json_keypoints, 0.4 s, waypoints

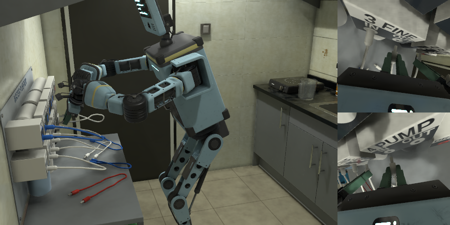R 619 30 983, 44 31 -85, 0 -94 -34, 14. L 621 129 987, 45 -31 -84, 1 -94 34, 14. Base. Camera 524 1756 1532, -23 -92 -31, -97 25 -1
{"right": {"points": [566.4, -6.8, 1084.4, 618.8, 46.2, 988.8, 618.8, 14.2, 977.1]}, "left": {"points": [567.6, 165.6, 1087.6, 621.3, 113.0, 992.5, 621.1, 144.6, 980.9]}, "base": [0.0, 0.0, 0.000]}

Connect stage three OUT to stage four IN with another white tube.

{"right": {"points": [582.4, -7.1, 1084.4, 634.8, 39.5, 986.4, 634.8, 20.3, 979.4]}, "left": {"points": [583.4, 165.4, 1088.0, 637.0, 119.2, 990.6, 636.9, 138.1, 983.6]}, "base": [0.0, -0.5, 0.000]}
